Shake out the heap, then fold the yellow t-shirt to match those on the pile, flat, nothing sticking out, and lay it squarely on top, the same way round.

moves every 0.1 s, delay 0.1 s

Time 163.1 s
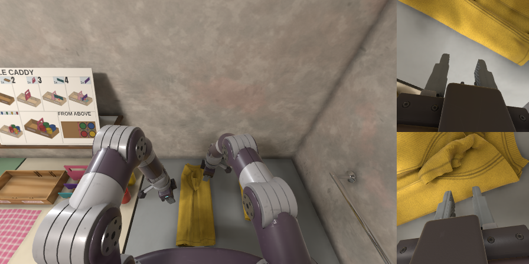C544 R506712377482598504517499599031e528602331 L468696340514599507526504403043e456574311

R495512500502490501500 L506508482502517499500
R495510500502491501500 L505507485502514500500
R497508499501493501500 L503505489501510500500e501506494
L502502493e500503499
Le500502501
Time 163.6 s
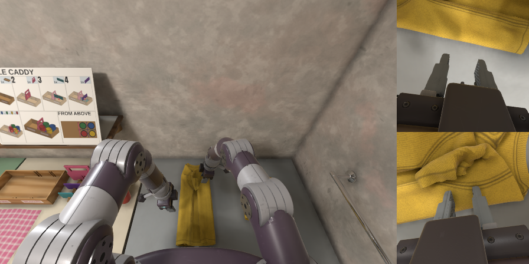C544 R504717378479598503501497600031e527608332 L470700332517598507501506400043e457578304

L500499499500500500500
hold
R500499499
R497500499
R494500499
R490500498
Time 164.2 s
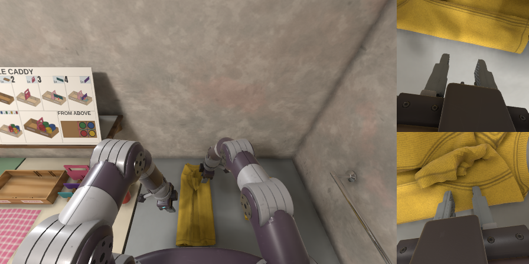C544 R503718378479598503501497600031e527608332 L470700332517598506501506400043e456578304

R487500498
R486500499
R486500499
R485500498
R485499498
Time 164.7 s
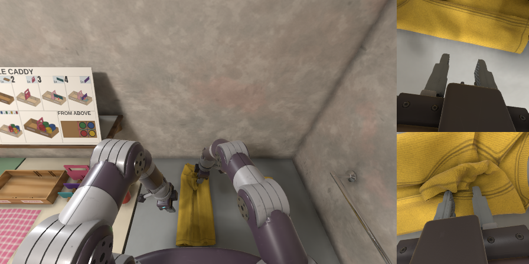C544 R497718377479598503501497600031e523610332 L470700332517598506501506400043e457578304

R486499499501500500500
R486499499
R486499499
R486499499
R489500500
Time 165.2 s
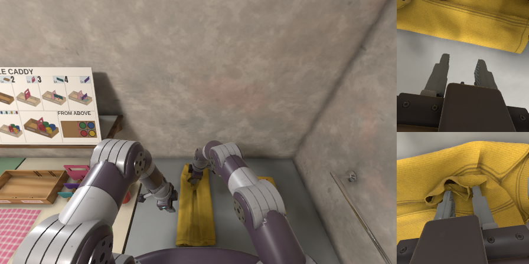C544 R488718377479598504501496600031e518612330 L470700332517598506501506400043e457578304

R492500500
hold
hold
hold
hold
hold
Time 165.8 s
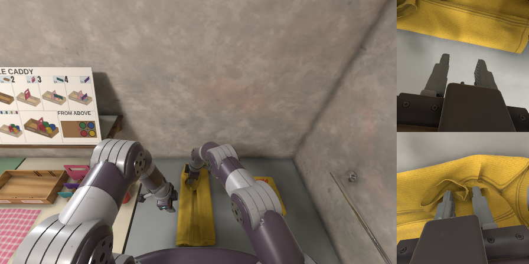C544 R486718377479598504501496600031e516612330 L470700332517598506501506400043e457578304

R495500498
R490501497
R487502496
R487502496
R488502496
R488501496
